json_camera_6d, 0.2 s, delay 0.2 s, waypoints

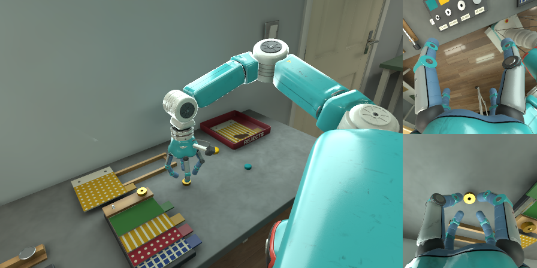R -47 114 759, 3 87 50, -98 13 -17, 39, tips 0 -26 123, 27 0 123, 0 26 123, -26 0 123. L -296 137 183, 4 87 50, 48 -45 75, 126, tips 0 73 123, 73 0 123, 0 -73 123, -73 0 123. Base. Camera 519, -4 -87 -50
{"right": {"position": [-0.047, 0.114, 0.759], "rotation": [0.217, 0.482, -0.849, -0.976, 0.135, -0.173], "gripper": 0.039, "thumb": [0.000, -0.026, 0.123], "index": [0.027, 0.000, 0.123], "middle": [0.000, 0.026, 0.123], "ring": [-0.026, 0.000, 0.123]}, "left": {"position": [-0.296, 0.137, 0.183], "rotation": [-0.878, -0.206, 0.433, 0.478, -0.453, 0.753], "gripper": 0.126, "thumb": [0.000, 0.073, 0.123], "index": [0.073, 0.000, 0.123], "middle": [0.000, -0.073, 0.123], "ring": [-0.073, 0.000, 0.123]}, "base": [0.000, 0.000, 0.000]}

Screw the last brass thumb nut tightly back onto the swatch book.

{"right": {"position": [-0.046, 0.127, 0.766], "rotation": [0.216, 0.483, -0.849, -0.976, 0.134, -0.172], "gripper": 0.038, "thumb": [0.000, -0.026, 0.123], "index": [0.027, 0.000, 0.124], "middle": [0.000, 0.027, 0.123], "ring": [-0.027, 0.000, 0.123]}, "left": {"position": [-0.296, 0.138, 0.184], "rotation": [-0.878, -0.208, 0.432, 0.478, -0.455, 0.751], "gripper": 0.126, "thumb": [0.000, 0.073, 0.123], "index": [0.073, 0.000, 0.123], "middle": [0.000, -0.073, 0.123], "ring": [-0.073, 0.000, 0.123]}, "base": [0.000, 0.000, 0.000]}
